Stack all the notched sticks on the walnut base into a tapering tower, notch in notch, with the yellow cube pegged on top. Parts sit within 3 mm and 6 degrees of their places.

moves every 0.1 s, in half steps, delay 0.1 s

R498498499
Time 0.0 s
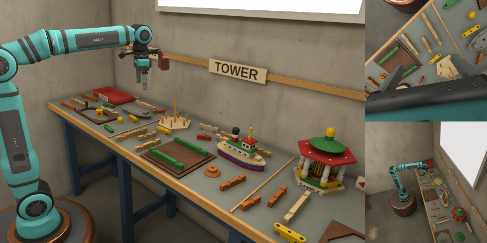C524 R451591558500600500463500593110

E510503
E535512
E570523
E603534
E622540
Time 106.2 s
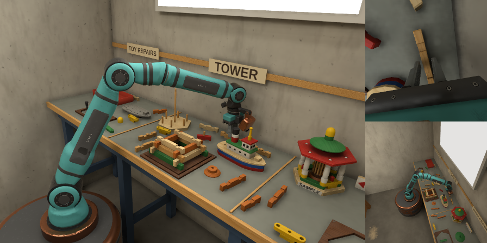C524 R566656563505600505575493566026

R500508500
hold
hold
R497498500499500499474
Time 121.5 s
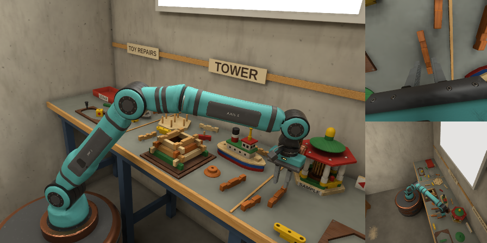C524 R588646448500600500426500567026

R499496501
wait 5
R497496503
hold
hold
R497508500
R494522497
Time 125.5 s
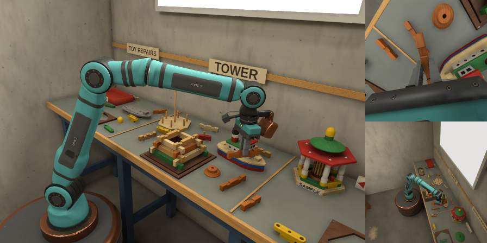C524 R556630476500600499477501597015

R412480577500546500500
R412482578500548500500
R412484578500548500500
R412486579500546500500
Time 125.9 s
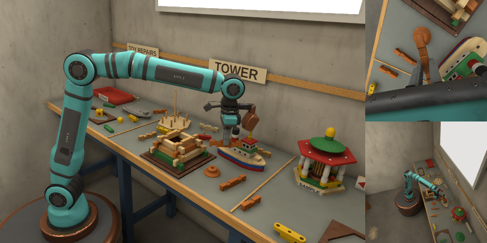C524 R541627490500600499505501600015

R411486578500546500500
R410488578502546500500
R411490577502548499500
R411492577500546500500
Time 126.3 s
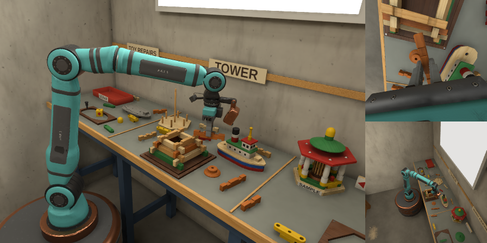C524 R528625502500600499530501595015

R414494578500546500500
R421496572500542500500
R431500563500538500500
R449504545500528500500
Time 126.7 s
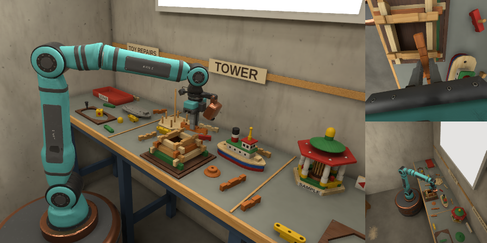C524 R511624517500600499559500581015

R464506529500518500500
R481502515
hold
hold
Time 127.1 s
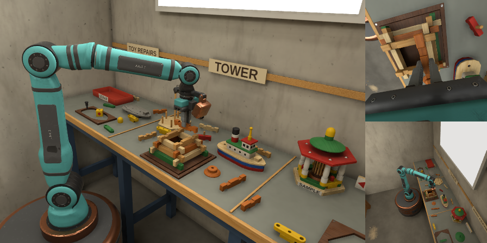C524 R503625523500600499569500572015

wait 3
R499498499
R499500499
hold
hold
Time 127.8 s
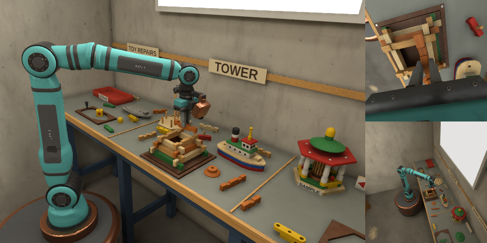C524 R503625523500600500569500572015

hold
R497510500
R497522500501502499500
R497532500
R500528500
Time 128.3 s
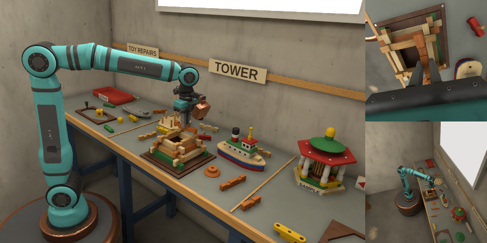C524 R503627523500600500569500572015

R500524500
R499518501
R497512500
R497508500500500500511
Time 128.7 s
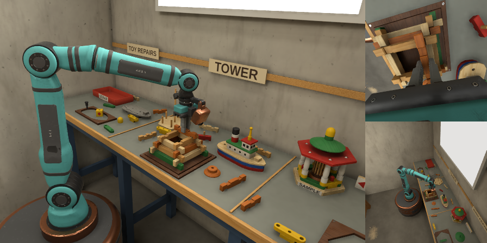C524 R503632523500600500570500571015

hold
hold
hold
R497496500
R499486499
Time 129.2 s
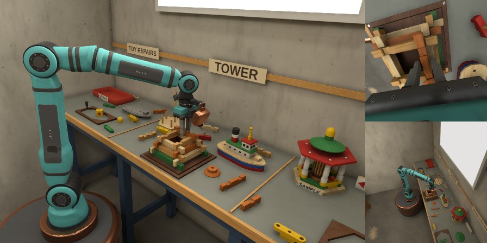C524 R503634523500600500570500571026

R500472497500498500500
R504448493500494500500
R510430485500488500500
R522426471500480500500
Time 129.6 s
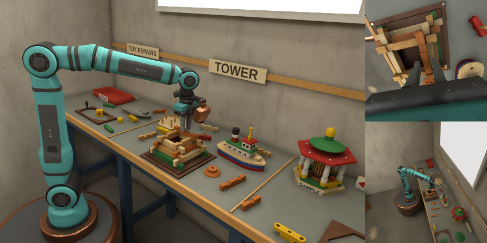C524 R504630523500600500569500572026

R534436458500470500500
R544454447500462500500
R549470439500458500500
R550484434500456500500
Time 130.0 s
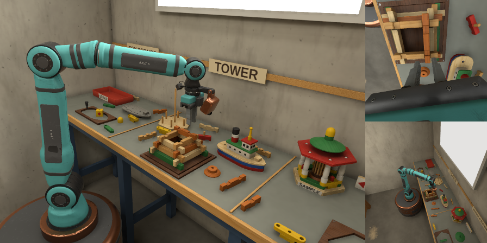C524 R510618515500600500554500584026

R552492435500454500500
R552496434500454500500
R553500435500454500500
R552502434499454498500
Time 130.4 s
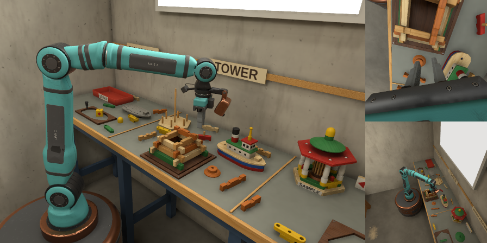C524 R520616503500600501528500596026

R552504435500454498500
R552506436500454498500
R552508436500454500500
R552510436500454500500
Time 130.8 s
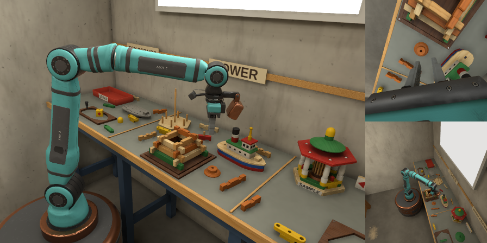C524 R530618492500600501500499600026

R553512436500454500500
R551516435500454500500
R550520436498456500500
R550530436498456499500
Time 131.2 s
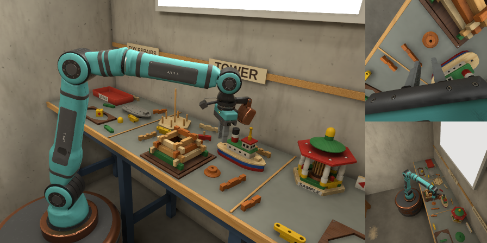C524 R539621480499600501471499596026

R548540438499458497500
R544560447501462498500
R535576457500468500500
R521586475500480500500
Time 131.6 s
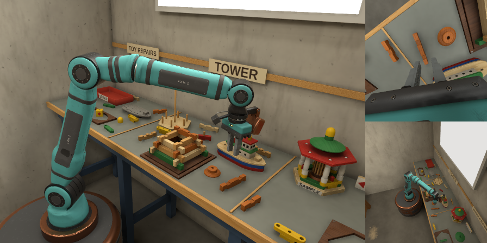C524 R548629469500600501448499586026

R509584489
R499566497
R497544500
R497522500
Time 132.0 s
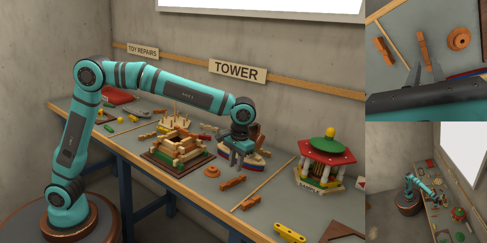C524 R550643467500600501443499582026

hold
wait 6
R496496502
hold
hold
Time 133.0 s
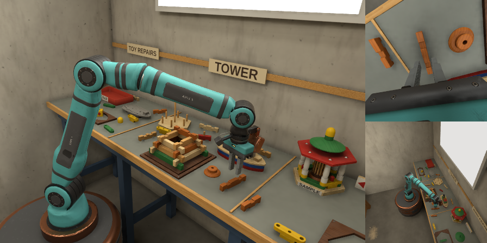C524 R550646467500600501443499582026

hold
R500512500498496499500
R499526497
R500542497
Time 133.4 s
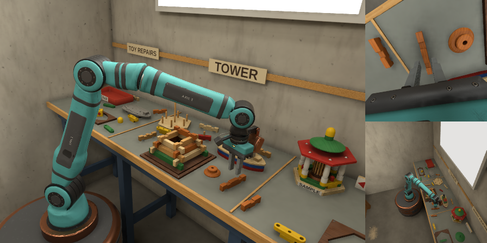C524 R550647467500600500442500582026

R500544497500498500500
R498540499
R497534500
R496526502
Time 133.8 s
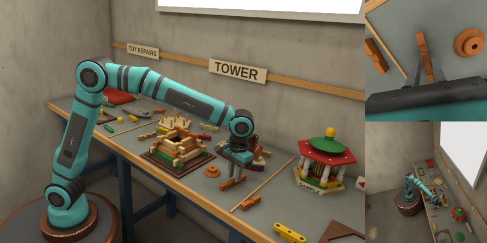C524 R551655466500600500441500581026

R499516502
R499508502
hold
hold
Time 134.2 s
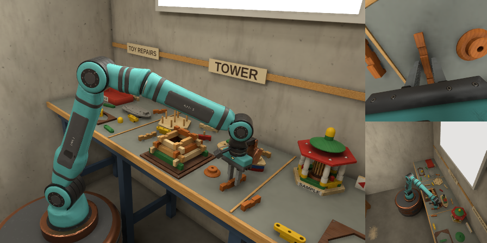C524 R551658466500600500441500581026

R497496500500500500474
hold
hold
hold
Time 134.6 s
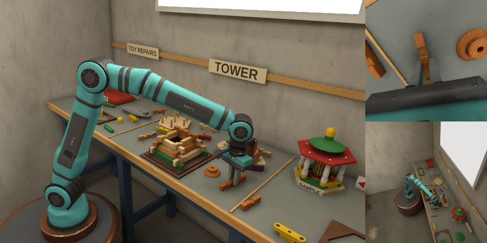C524 R550658466500600500441500581015

hold
R497486500
R496472502
R491448506498504499500
R483428513498510499500
R468410524500522500500
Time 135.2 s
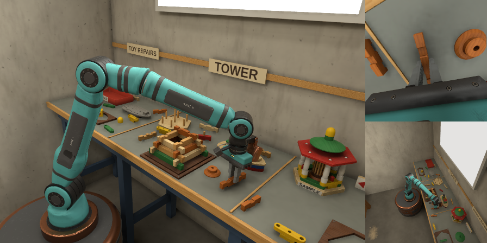C524 R550655466500600500441500581015

R452406535500532500500
R438414544500538500500
R432428546500542500500
R431444549500544500500
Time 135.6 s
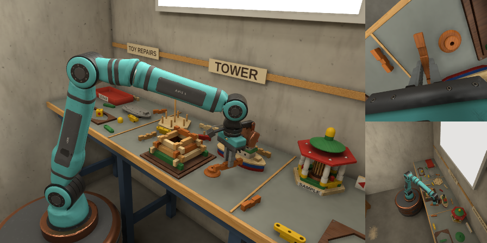C524 R543639472500600500456501590015

R431454547500546500500
R430462551500544500500
R429466550500544500500
R430468548500544500500
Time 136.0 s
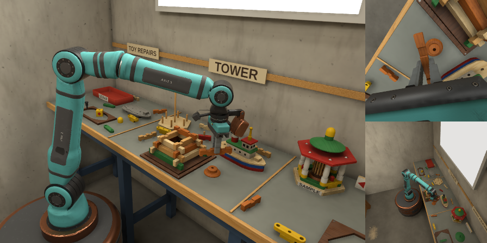C524 R533631479500600499479501598015

R430472548500544500500
R432476549500544500500
R431482548500544500500
R430484549500544500500
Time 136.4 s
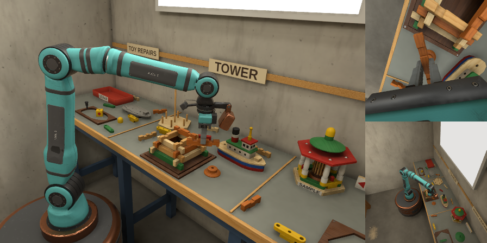C524 R519626489500600499509501600015

R431488548500544500500
R431492549500544500500
R431494549500544500500
R431498548502544499500
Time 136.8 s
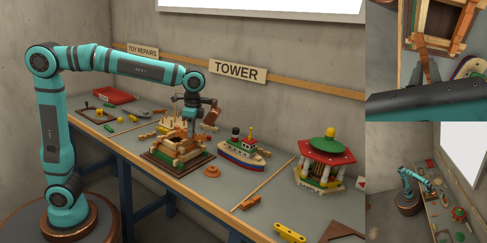C524 R507624497500600499536501593015

R432500548502544499500
R438502544500540500500
R446504538500534500500
R460504527500524500500
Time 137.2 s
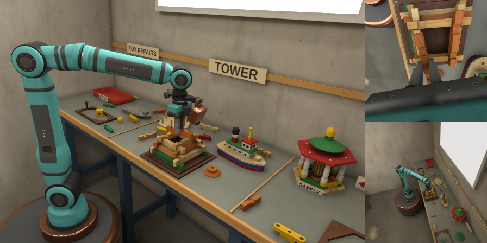C524 R495624506500600500560500580015

R473504517500516500500
hold
R494502503
hold
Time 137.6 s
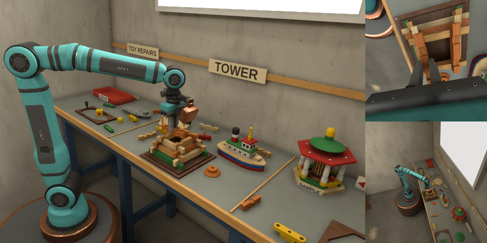C524 R490625509500600499569500572015

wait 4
R499498499
hold
hold
R497510500503500500500
R499522501
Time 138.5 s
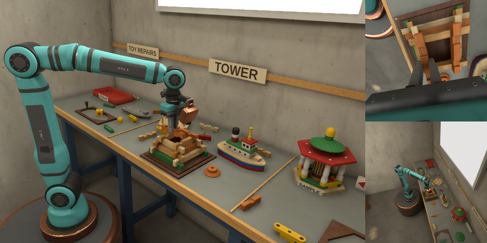C524 R490626509500600499569500572015

R499532501
R499530501
R497524500
R497518500
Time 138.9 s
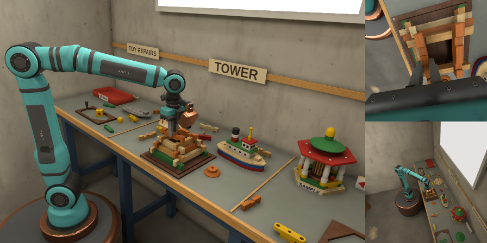C524 R490630510500600501569500572015

R499512499
R499508499500502500511
hold
R499500501
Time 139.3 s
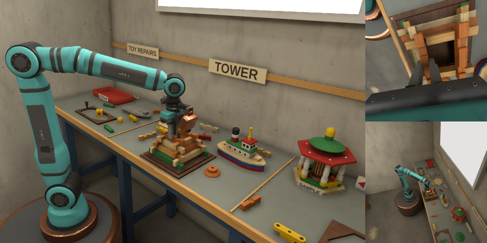C524 R490634510500600501569500572016

hold
R499496501
R496486501
R494472506
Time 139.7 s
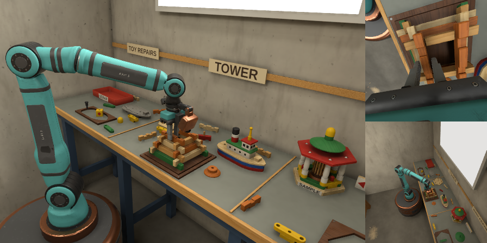C524 R490634510500600501570500572026

R490452518
R485436537500500500495
R474432565
R463440591501500499500
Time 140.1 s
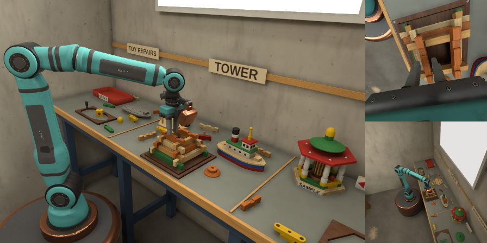C524 R489627512500600501570500572025

R456454610
R452468620
R452478622
R449484625501500499500
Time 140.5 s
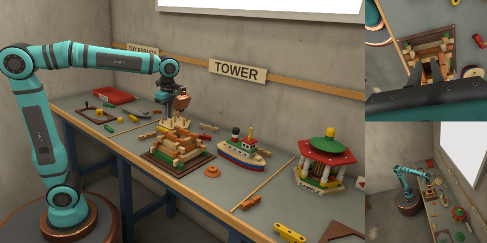C524 R482618530501600501570499572021

R450488627
R450492627
R452496625503500500500
R452496625
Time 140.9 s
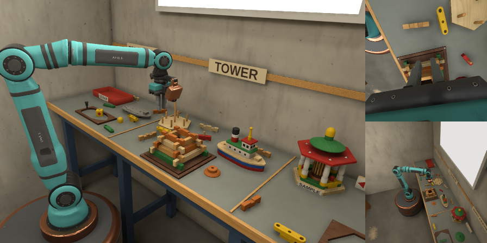C524 R474616552502600500570499572021

R450498627
R450498627503500500500
R450500627
R450498627504500499500
